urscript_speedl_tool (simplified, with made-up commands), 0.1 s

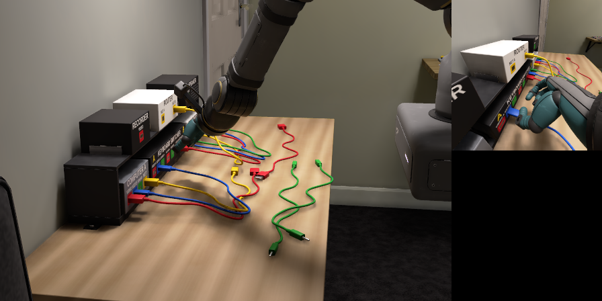R -100 331 1164, -68 72 13, 23 4 97, 9, tips 14 25 90, 15 56 92, 6 37 58. Base. Camera 1165, 0 28 96, 100 1 0

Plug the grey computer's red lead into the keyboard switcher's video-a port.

speedl(in_tool([0.001, 0.002, -0.010, 0.00, 0.00, 0.00]), a=5)
rq_move(225)
set_thumb([0.000, 0.000, 0.000])
set_index([0.000, 0.000, 0.000])
set_middle([0.000, -0.010, 0.012])
set_base([0.000, 0.000, 0.00])
